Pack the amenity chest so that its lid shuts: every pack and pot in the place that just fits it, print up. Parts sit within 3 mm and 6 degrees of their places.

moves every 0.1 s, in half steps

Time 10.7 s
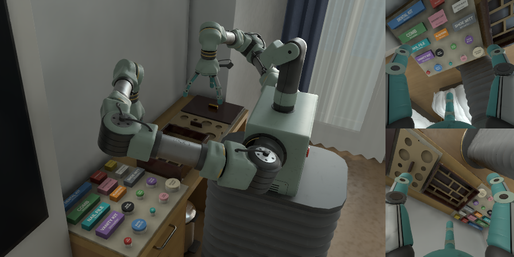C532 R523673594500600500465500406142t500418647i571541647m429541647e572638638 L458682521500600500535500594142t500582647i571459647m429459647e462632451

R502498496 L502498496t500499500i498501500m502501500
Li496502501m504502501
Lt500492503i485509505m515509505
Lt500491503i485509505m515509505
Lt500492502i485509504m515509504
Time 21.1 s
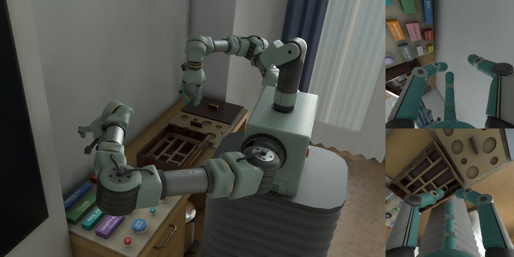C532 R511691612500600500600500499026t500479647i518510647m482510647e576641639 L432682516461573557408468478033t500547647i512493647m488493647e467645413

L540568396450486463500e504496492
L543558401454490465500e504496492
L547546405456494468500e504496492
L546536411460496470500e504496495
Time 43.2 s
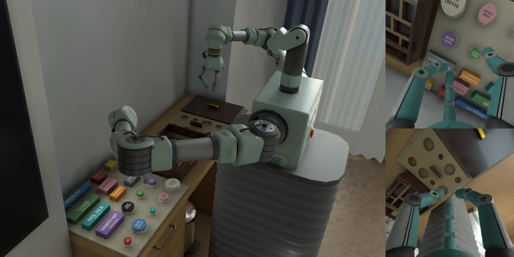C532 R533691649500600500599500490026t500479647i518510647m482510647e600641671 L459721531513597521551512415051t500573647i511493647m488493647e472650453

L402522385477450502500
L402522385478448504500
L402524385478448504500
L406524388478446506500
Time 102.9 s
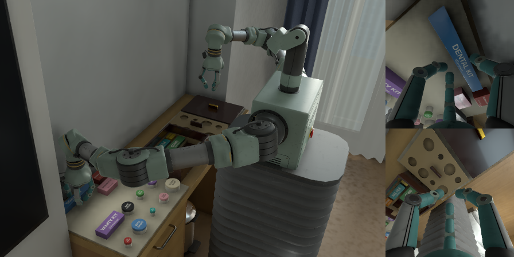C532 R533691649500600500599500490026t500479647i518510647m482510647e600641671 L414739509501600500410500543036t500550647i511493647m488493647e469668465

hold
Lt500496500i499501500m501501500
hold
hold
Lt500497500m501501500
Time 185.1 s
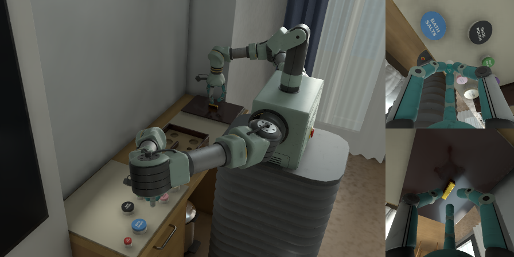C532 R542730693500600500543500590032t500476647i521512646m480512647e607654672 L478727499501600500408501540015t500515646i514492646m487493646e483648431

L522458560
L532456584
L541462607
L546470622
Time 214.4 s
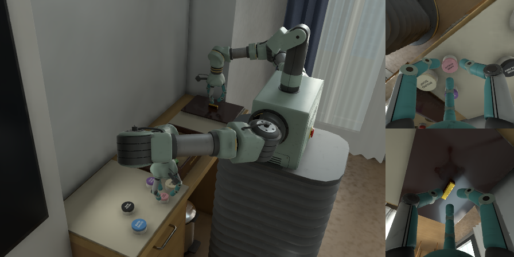C532 R542730693500600500543500590032t500476647i521512646m480512647e607654672 L486736517500600500447500415043t500530646i526485646m475485646e471646455

L503518496
hold
hold
L502500499
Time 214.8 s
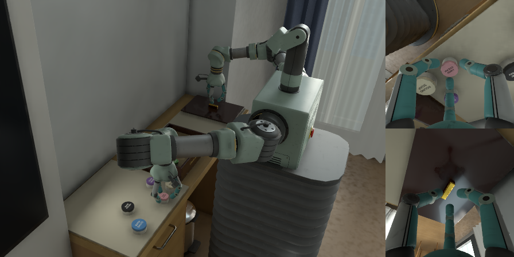C532 R542730693500600500543500590032t500476647i521512646m480512647e607654672 L486738517500600499447500415044t500530646i526485646m475485646e471648456

hold
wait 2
Lt500497500i497502500m503502500
Lt500496500i496502500
Lt500496500m503502500
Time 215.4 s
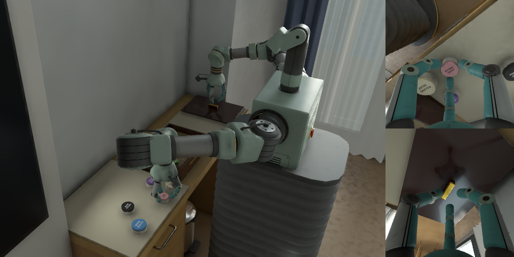C532 R542730693500600500543500590032t500476647i521512646m480512647e607654672 L486738517501600499447500415038t500527646i523486646m477487646e471648456

Lt500496500i496502500m504502500
Lt500496500i496502500
Lt500496500i497502500m504502500
Lt500497499i496502499m503502499
L501498497t500494497i492505496m508505496
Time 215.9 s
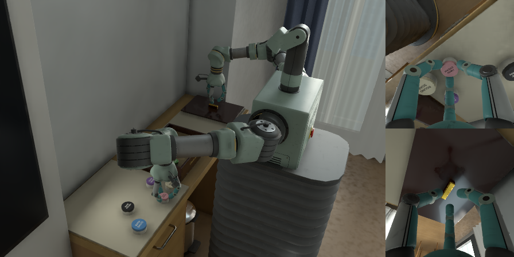C532 R542730693500600500543500590032t500476647i521512646m480512647e607654672 L486738517501600499447500415032t500524647i521488647m480488647e471648456

L501496497t500491496i488507494m511507494
L501490497
L501480497m510505496
L501464497i490507495
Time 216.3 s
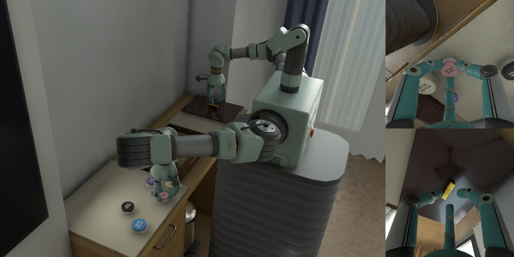C532 R542730693500600500543500590032t500476647i521512646m480512647e607654672 L486737517501600499447500415030t500523646i520488646m481489645e471647456

L501452497
L502446499
L501450497
L501464497
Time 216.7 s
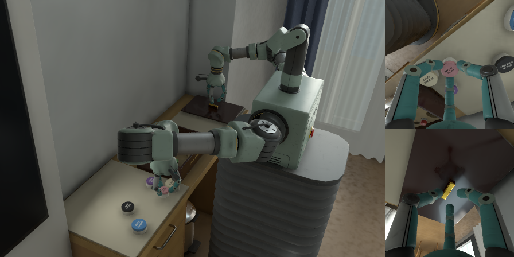C532 R542730693500600500543500590032t500476647i521512646m480512647e607654672 L486730517500600500447500415030t500523646i520488646m481489646e472642454

L501478497
hold
hold
hold
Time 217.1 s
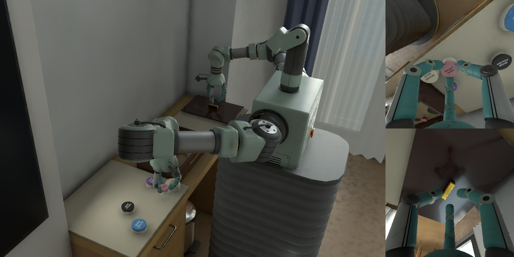C532 R542730693500600500543500590032t500476647i521512646m480512647e607654672 L486728517501600499447500415030t500523646i520488646m481489646e472640454

hold
L502482514
L503468534
L505456564
L509456591
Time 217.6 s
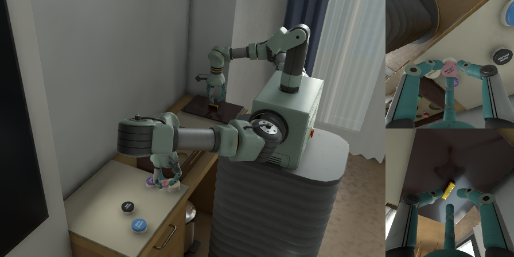C532 R542730693500600500543500590032t500476647i521512646m480512647e607654672 L487724521500600500447500415030t500523646i520488646m481489646e472637458

L510462617
L512470634
L512478643
L513484647
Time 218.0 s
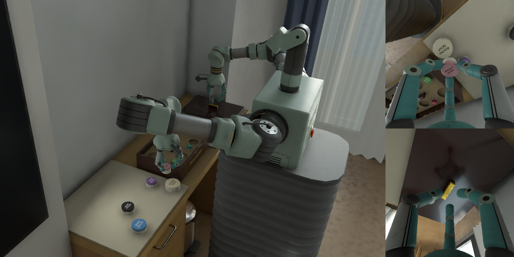C532 R542730693500600500543500590032t500476647i521512646m480512647e607654672 L488719540500600499447499415030t500523646i520488646m481489646e469632479

L514490649
L512492650
L512496650
L512498650m509506496
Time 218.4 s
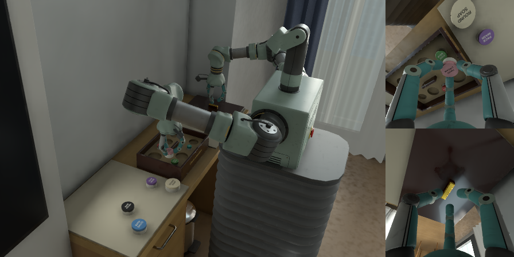C532 R542730693500600500543500590032t500476647i521512646m480512647e607654672 L489718563501600499447499415030t500523646i520488646m481489646e471632501

L512500650
L512502650
L513504651
L513510647
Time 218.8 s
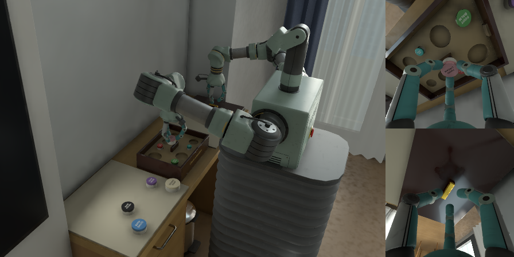C532 R542730693500600500543500590032t500476647i521512646m480512647e607654672 L491719587501600499447499415030t500523646i520488646m481489646e477635522

L513514641
L511518628
L511526606
L508530581
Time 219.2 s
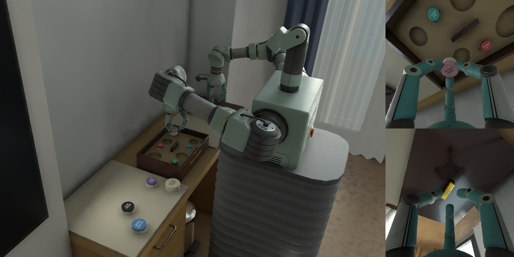C532 R542730693500600500543500590032t500476647i521512646m480512647e607654672 L492722608501600499447499415030t500523646i520488646m481489646e487643540

L507532550
L501526526
L500516509
L500508500
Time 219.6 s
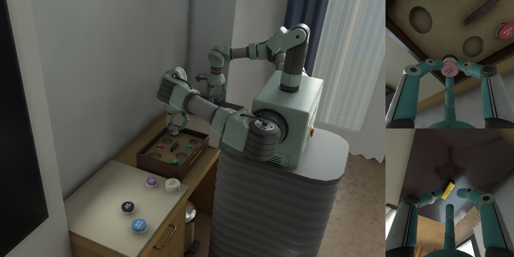C532 R542730693500600500543500590032t500476647i521512646m480512647e607654672 L493727615501600499447500415030t500523646i520488646m481489646e492649546

hold
hold
hold
L502502495503500501500
L502506495
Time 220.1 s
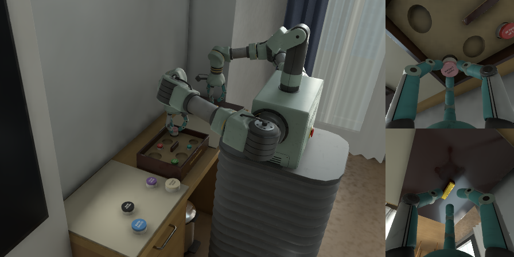C532 R542730693500600500543500590032t500476647i521512646m480512647e607654672 L493727615501600500447500415030t500523646i520488646m481489646e492650546

L502508495504500503500
L502510495503500501500
L502510495
L502512495
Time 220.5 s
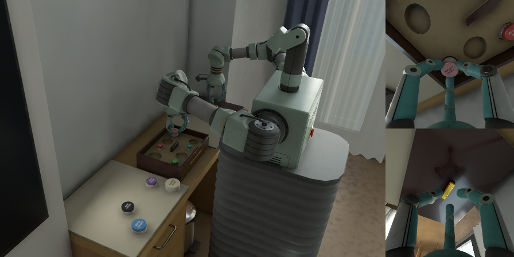C532 R542730693500600500543500590032t500476647i521512646m480512647e607654672 L493729615500600501447501415030t500523646i520488646m481489646e491650546

L501510497
L501510497
L501506497
L503504496
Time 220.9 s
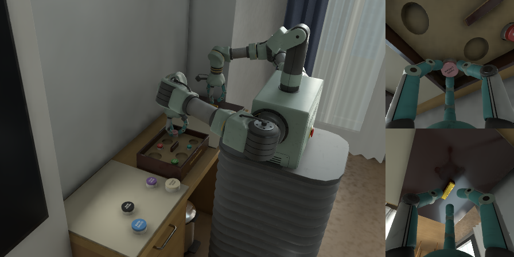C532 R542730693500600500543500590032t500476647i521512646m480512647e607654672 L493731615500600501447501415030t500523646i520488646m481489646e491652546

hold
hold
hold
Lt500496498i495503498m505503498
Lt500500501i499500500m501500500
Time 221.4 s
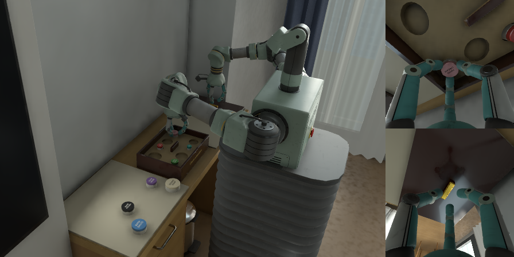C532 R542730693500600500543500590032t500476647i521512646m480512647e607654672 L493732614500600501447501415030t500523646i520488646m480489646e491652546

Lt500502500i501499500m499499500
Lt500502500i502499500m498499500
hold
hold
L501492497
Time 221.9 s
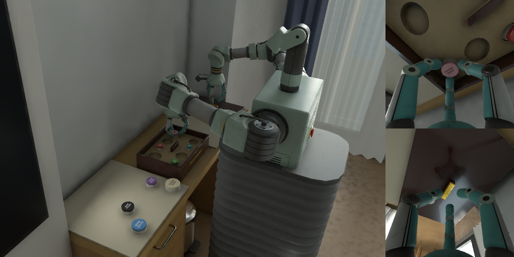C532 R542730693500600500543500590032t500476647i521512646m480512647e607654672 L493732615500600501447501415035t500526646i522487646m478488646e491652546

L500480496t500501500i501500500m499499500
L498464487m498499500
L496450473500498500500i501499501m498499501
L490446447500496500500e470450461
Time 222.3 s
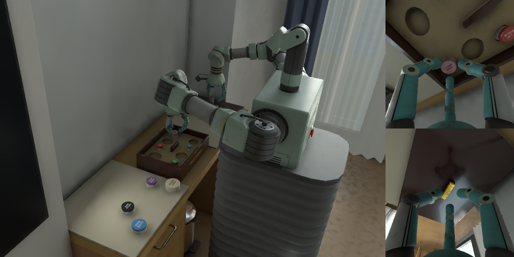C532 R542730693500600500543500590032t500476647i521512646m480512647e607654672 L493727613500600501447501415038t500527646i523487646m477487646e490649544

L481450416500492500500t500501500e453440430
L474462386500488500500
L469474366499486498500
L466484356499484498500
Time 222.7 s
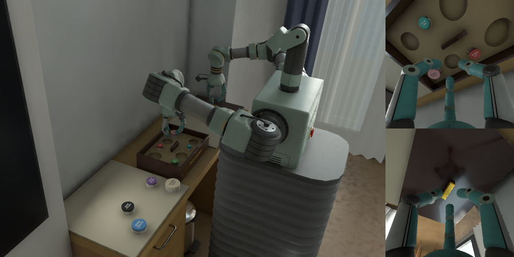C532 R542730693500600500543500590032t500476647i521512646m480512647e607654672 L488721597500600501452501412039t500527646i523486647m476486647e482640532

L466492352499482498500
L465498350499482498500
L467502349497482499500
L467506349497482499500
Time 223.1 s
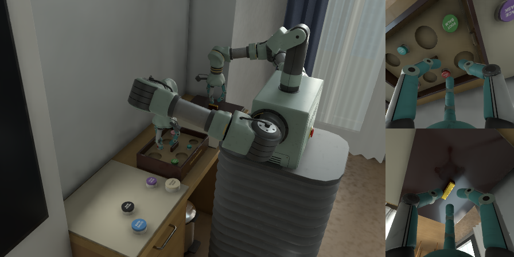C532 R542730693500600500543500590032t500476647i521512646m480512647e607654672 L483721574500600501461501408039t500527646i523486647m476486647e473635511

L468508351498482501500
L467514354500482500500
L468518356499482498500
L469526368499484498500
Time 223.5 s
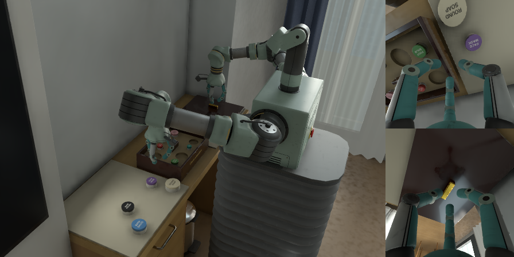C532 R542730693500600500543500590032t500476647i521512646m480512647e607654672 L477724552500600501470501405039t500527646i523486647m476487647e469635490

L474532386497486499500
L482536413498488501500
L489538441
L495532467
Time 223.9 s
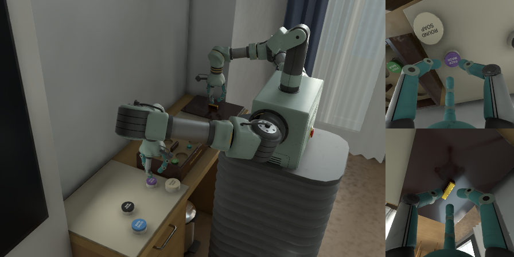C532 R542730693500600500543500590032t500476647i521512646m480512647e607654672 L474729539500600500476500403039t500527646i523486647m476487647e468638476

hold
L499508494500500500500
hold
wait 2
L501510497t500505501i505498500m496497500
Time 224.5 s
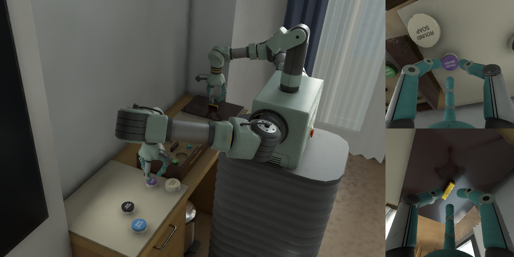C532 R542730693500600500543500590032t500476647i521512646m480512647e607654672 L474731538500600500476500403039t500527646i523486647m476487647e468640475

L499524498499500498500
L499532498t500504500
L499534498
L501526497
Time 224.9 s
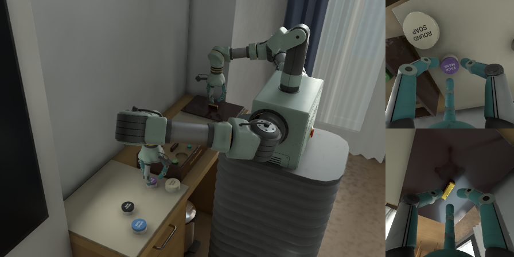C532 R542730693500600500543500590032t500476647i521512646m480512647e607654672 L474736538501600500476500403048t500532647i528484647m472484647e467643476

L501518497
L501508497
hold
hold
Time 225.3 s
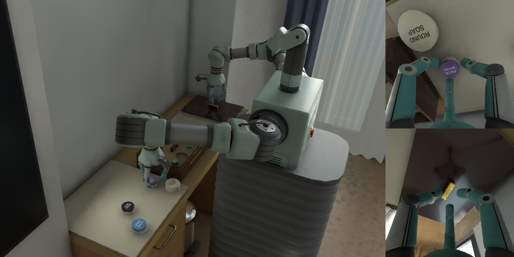C532 R542730693500600500543500590032t500476647i521512646m480512647e607654672 L474738538501600500476500403049t500532646i528484647m472484647e467645477

hold
Lt500496500i495502500m504503500
Li495503500m505503500
Lt500495500i495503500
Lt500496501i495503500m505503500
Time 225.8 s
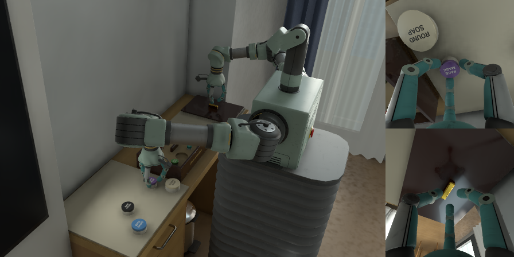C532 R542730693500600500543500590032t500476647i521512646m480512647e607654672 L474738538501600500476500403040t500528646i524486647m476486647e467645477

Lt500498500i499501499m501501499
Lt500498499i495503498m505503498
Lt500494497i490505496m510505496
Lt500491497i487507495m512507495
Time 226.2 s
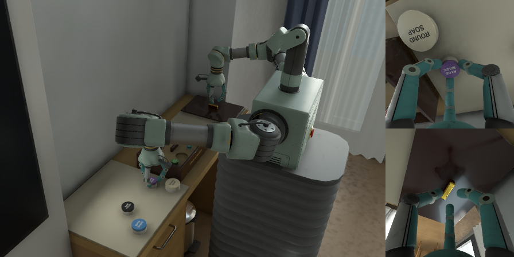C532 R542730693500600500543500590032t500476647i521512646m480512647e607654672 L474738538501600500476500403036t500527646i522488646m477487646e467645477

Lt500492497m512507495
L502490499t500492497e501488506
L502480499m512506495e502480504
L502464499e504470503
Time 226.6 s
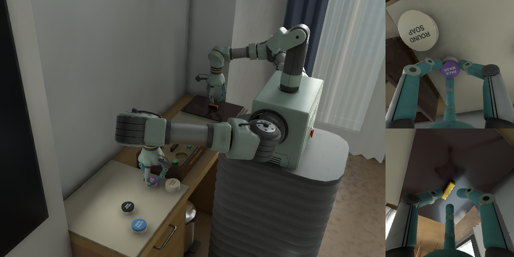C532 R542730693500600500543500590032t500476647i521512646m480512647e607655672 L474737538501600500476500403035t500526646i522488646m478488646e467644477

L501452497e505468496
L503446496
L501448497
L501462497
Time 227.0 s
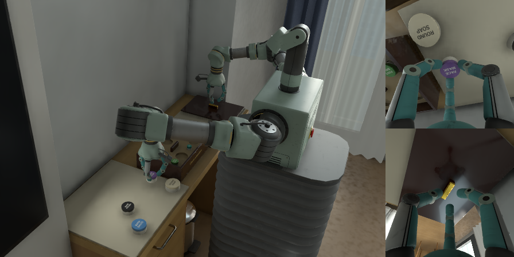C532 R542730693500600500543500590032t500476647i521512646m480512647e607654672 L474730538501600500476500403035t500526646i522488646m478488646e468639476

hold
L501490497
hold
hold
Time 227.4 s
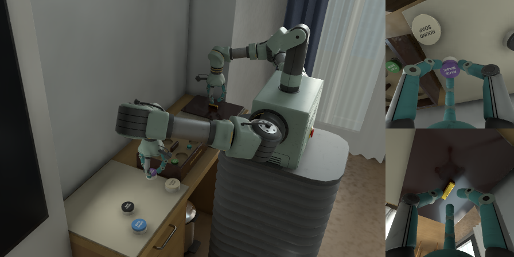C532 R542730693500600500543500590032t500476647i521512646m480512647e607654672 L474728538501600500476500403035t500526646i522488646m478488646e469637475

hold
L509482509
L518466523
L531450545
L541444562
